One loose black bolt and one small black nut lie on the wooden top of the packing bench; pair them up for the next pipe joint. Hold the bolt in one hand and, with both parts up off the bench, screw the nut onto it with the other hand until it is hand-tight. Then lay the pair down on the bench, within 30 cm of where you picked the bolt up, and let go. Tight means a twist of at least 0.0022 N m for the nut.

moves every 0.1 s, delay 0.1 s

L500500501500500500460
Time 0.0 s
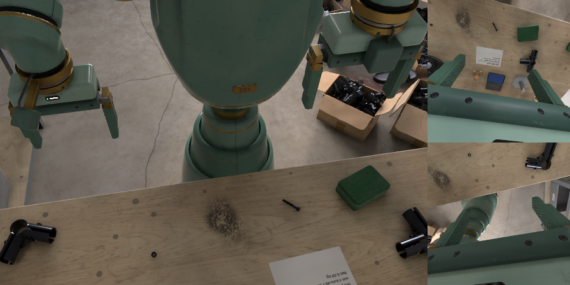C553 R446627346499600500401499484110e395574397 L549605346500600501599500516110e600560395

L500503501500499500460
R500499501 L500509500500498500460
L499519500500496500462
L499531501500493500500
L499542501500490500500
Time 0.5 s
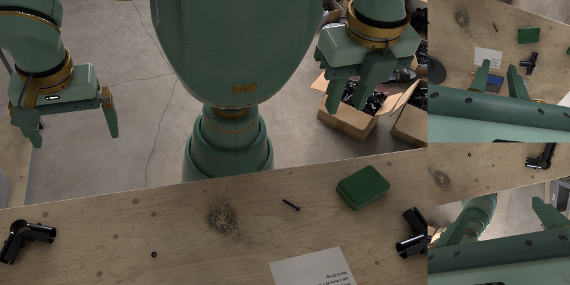C553 R446627346499600500401499484110e395574397 L548611346500600501598500521032e602562394

L499549501500489500500
L498553502499488500500
L498553502499488501500
L498552501500488501500
L498553501500488500500
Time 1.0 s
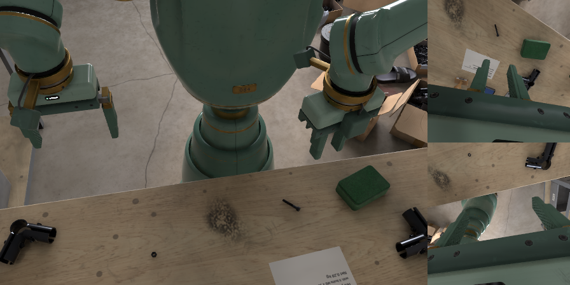C553 R446627346499600500401499484110e395574397 L548639346500600501591500542032e607577389

L498554502499488500500
L498553502499488500500
L499553502500488500500
L499552501500488500500
L498549501499488501500
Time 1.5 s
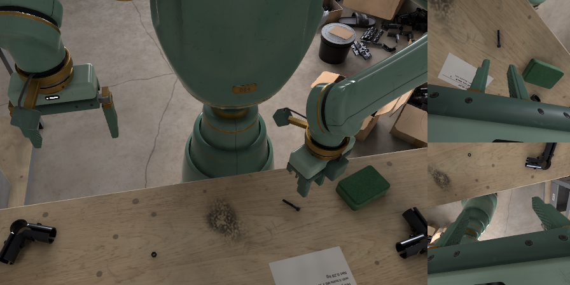C553 R446627346499600500401499484110e395574397 L547669347501600501579499562032e607594384

L498544502499487501500
L499532501499487500500
L499519501500489500500
L499508501500493500500
L500502501499497500500
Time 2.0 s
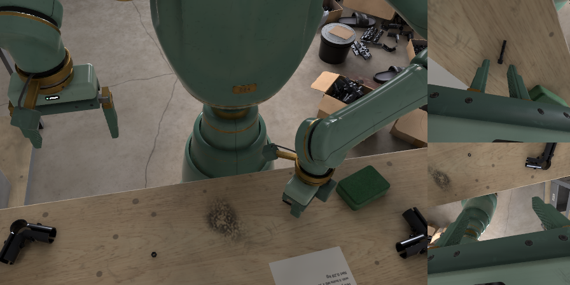C553 R446627346499600500401499484110e395574397 L546687348500600501563500577032e605608383

hold
hold
L500499500
L500500500
L500503501
L501505502
